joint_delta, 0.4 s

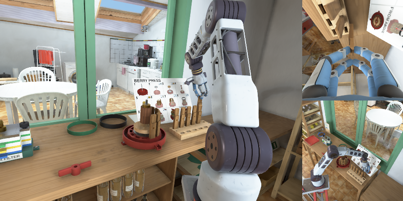R joints 88 28 90 -28 56 -8, 203 -630 195, -38 -17 -91, 41 -91 0, 4, tips 19 -11 146, 18 9 146, -18 5 145, -18 -6 145. Torso joints 427. Camera 498 414 437, 2 -96 -28, -100 -4 7

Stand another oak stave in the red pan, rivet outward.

R414525459546705908496t500513494i500483492m500485493r500515493
